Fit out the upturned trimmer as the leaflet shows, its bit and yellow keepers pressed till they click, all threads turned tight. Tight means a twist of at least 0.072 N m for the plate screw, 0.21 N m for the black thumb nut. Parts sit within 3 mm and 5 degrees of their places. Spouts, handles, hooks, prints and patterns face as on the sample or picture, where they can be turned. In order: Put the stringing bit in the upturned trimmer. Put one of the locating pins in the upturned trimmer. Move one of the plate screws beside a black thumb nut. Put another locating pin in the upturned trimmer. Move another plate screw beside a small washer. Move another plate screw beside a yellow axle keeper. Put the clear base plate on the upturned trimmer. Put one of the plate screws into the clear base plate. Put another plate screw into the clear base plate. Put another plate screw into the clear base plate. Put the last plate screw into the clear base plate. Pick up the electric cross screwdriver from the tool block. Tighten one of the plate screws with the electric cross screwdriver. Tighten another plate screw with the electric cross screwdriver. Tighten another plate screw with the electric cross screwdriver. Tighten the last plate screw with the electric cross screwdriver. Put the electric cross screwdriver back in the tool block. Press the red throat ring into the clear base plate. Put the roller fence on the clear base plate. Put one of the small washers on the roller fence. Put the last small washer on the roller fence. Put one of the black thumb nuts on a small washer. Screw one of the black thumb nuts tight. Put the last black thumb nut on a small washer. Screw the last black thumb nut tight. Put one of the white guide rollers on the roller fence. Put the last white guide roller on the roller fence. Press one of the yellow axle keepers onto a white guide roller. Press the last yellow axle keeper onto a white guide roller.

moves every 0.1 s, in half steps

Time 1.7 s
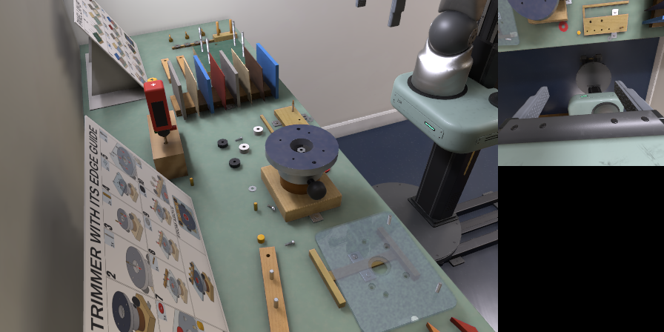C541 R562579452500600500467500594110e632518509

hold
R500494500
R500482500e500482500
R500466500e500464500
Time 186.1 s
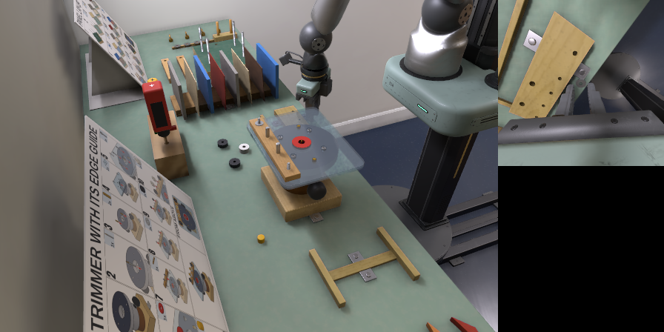C541 R536658477503600505552495585021e575518476

R502518501500492500500
R500512500
hold
R499500502
hold
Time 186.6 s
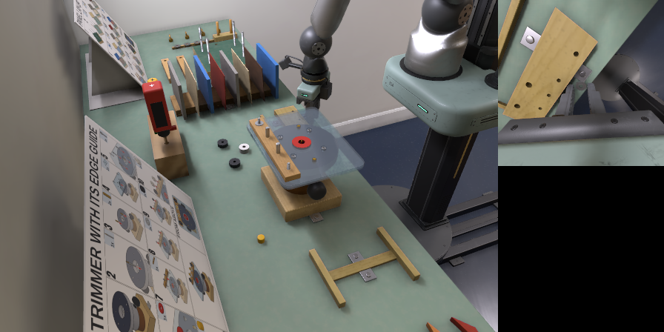C541 R536660477503600505550495586021e573519476

hold
R500500500500500500497
hold
R500500500500500500497
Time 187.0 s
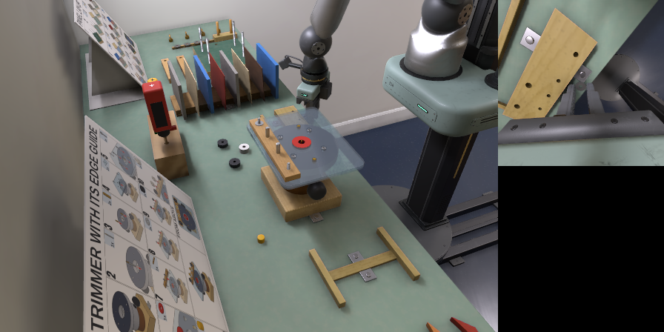C541 R536660477503600505550495586017e573519476

R500500500500502500497
R500500500500502500497
R500500500500500500500
R500500500500498500497
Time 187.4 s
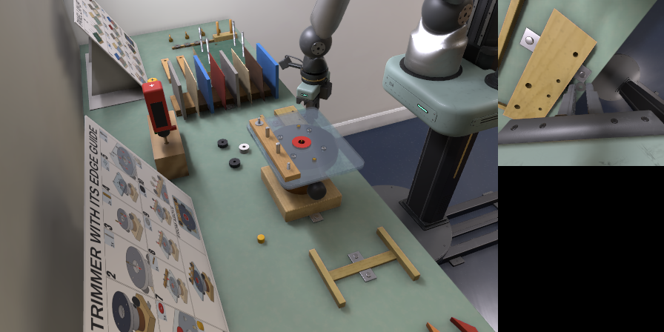C541 R536660477503600505551495586016e573519476

hold
hold
R500488497500500500497
R500472493
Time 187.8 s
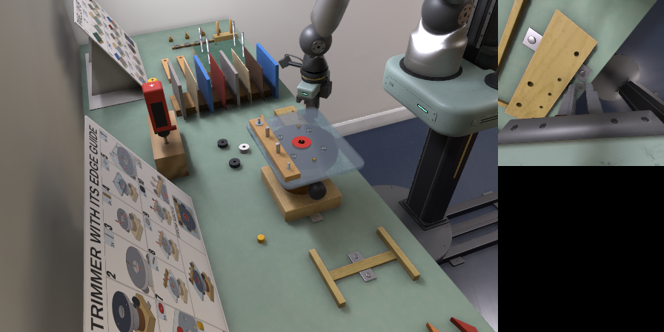C541 R536658477503600505550495586016e573519476

R498458483
R493446472
R490430460498498499500
R489418452
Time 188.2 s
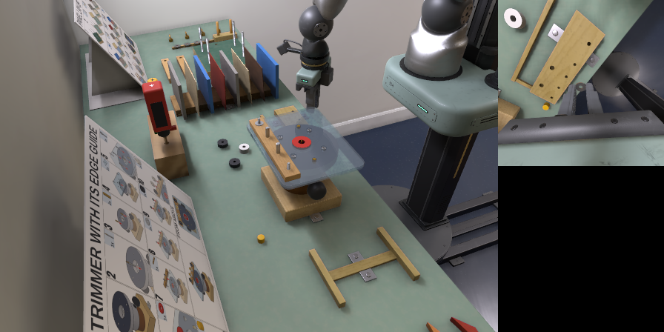C541 R535644469503600504549495587016e583513477

R486416442497496500500
R486420436496494499500
R482426431497494498500
R481432425497494498500
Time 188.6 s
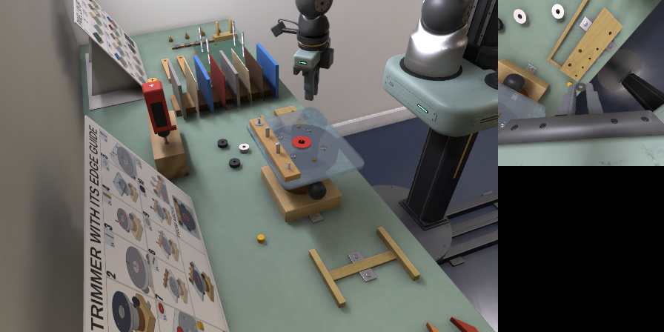C541 R531627455504600502546497589016e592509479

R480440417496496499500
R478448413496496499500
R478456410496494499500
R479464406496494499500
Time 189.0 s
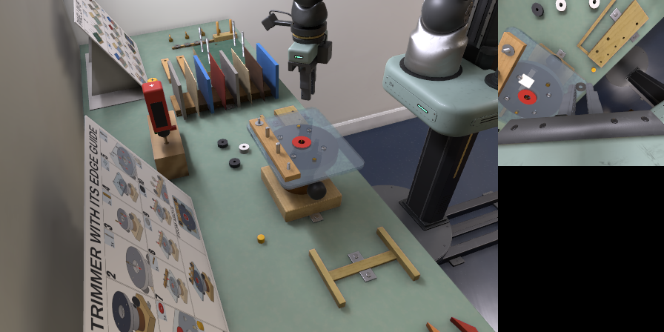C541 R527615435504600499542499591016e592510475

R475470403496496499500
R475478401497494498500
R475482401496494499500
R475488401496496499500
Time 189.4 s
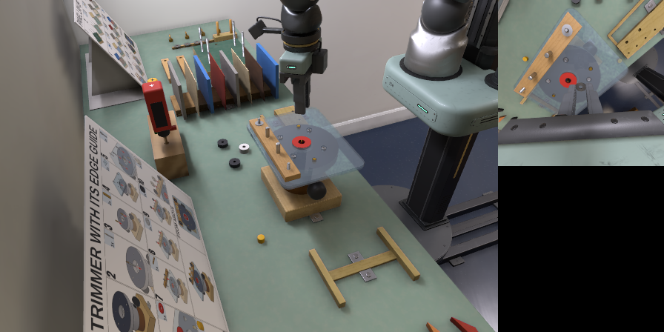C541 R521610413505600496539501592016e587516465

R476492399496496499500
R475498398496494499500
R477504402
R477512407496498502500
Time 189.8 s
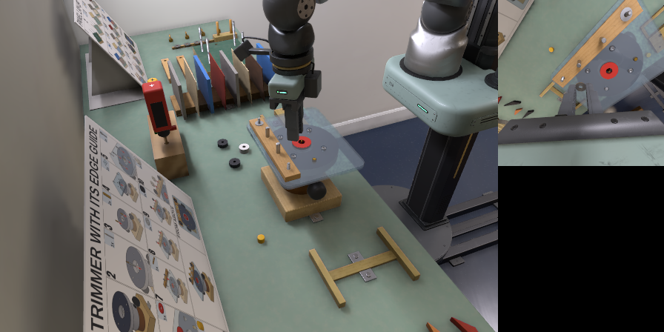C541 R516610390506600495536503593016e579528453

R484526435496498502500
R491534466
R495528486
R500518497
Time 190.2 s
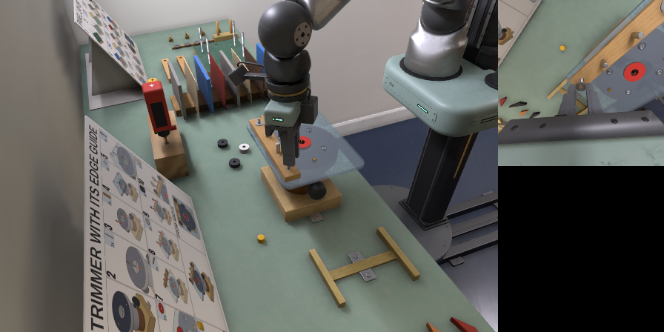C541 R514616383506600493535504593016e575535446

R500508503
hold
hold
hold
R500504500
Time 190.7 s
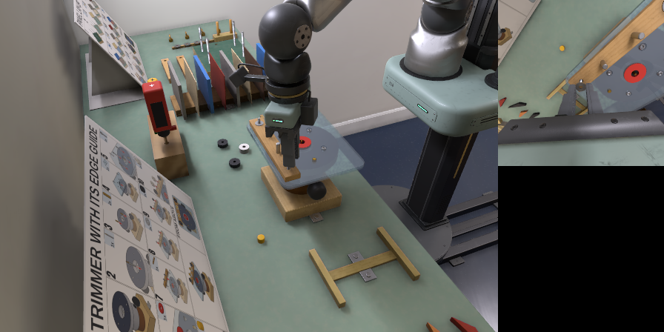C541 R514617384506600493535504593016e575535447

R500508500
R500512500
R500512500
R500512500
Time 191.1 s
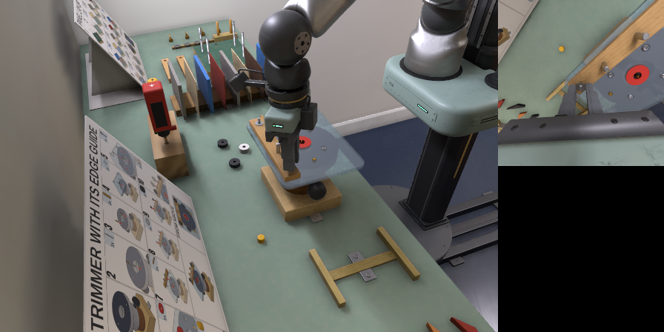C541 R514620383506600493535504593016e575536446

R500510500
R500506500
hold
hold
R500500500500500500509
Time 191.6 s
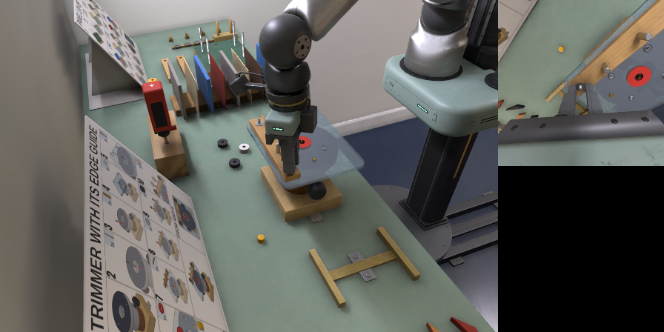C541 R514621384506600493535504593016e575536446

hold
hold
hold
hold
hold
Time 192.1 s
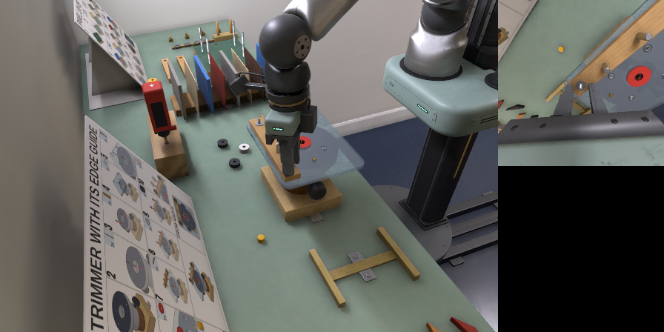C541 R514621384506600493535504593025e575536446

R500486500500500500514
R498470503
R491458516
R480458533500498500500
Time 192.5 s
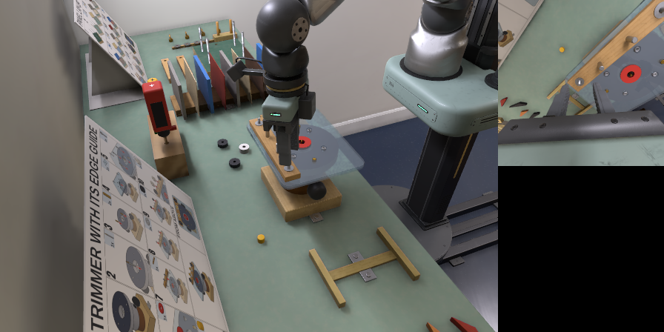C541 R513614386506600493535505594039e575534448

R466472562502496501500e496480525
R453490585502496501500
R447502593502496501500
R447508593503496502500
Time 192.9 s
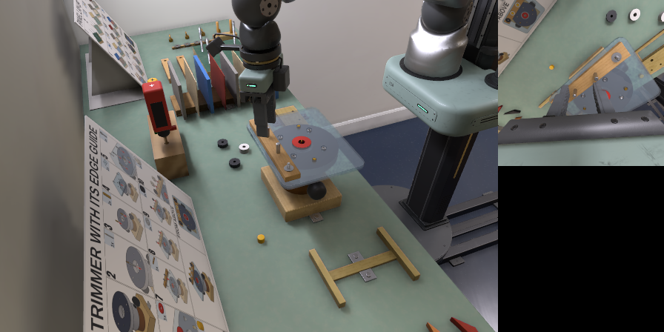C541 R502612404505600494532504595039e573530455

R448516591503494502500
R448524591503494502500
R449532590503496502500
R453542585503496502500
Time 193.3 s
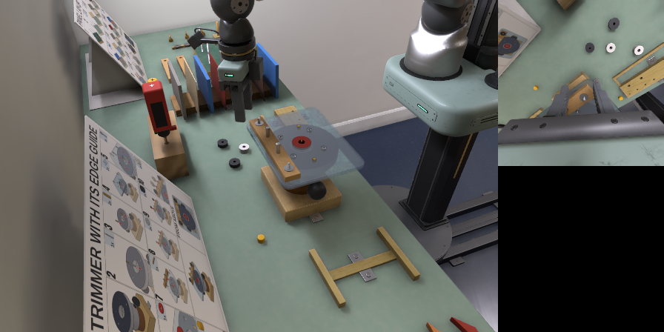C541 R491618424503600497528502596039e567530462

R454552580502494504500
R456562574503494502500
R461570568503496502500
R466578562503496502500
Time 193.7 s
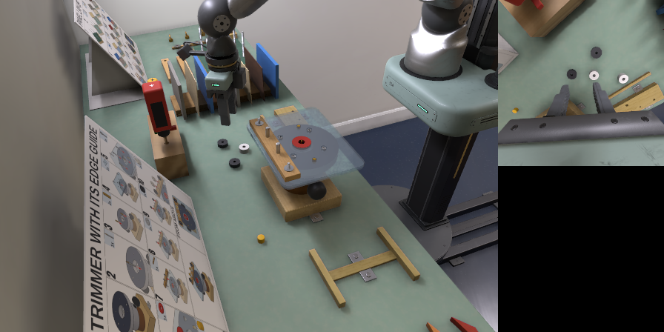C541 R481633441501600499524501597039e559534466

R469584554503496502500
R473584545500496503500
R481572535500496503500
R486554525
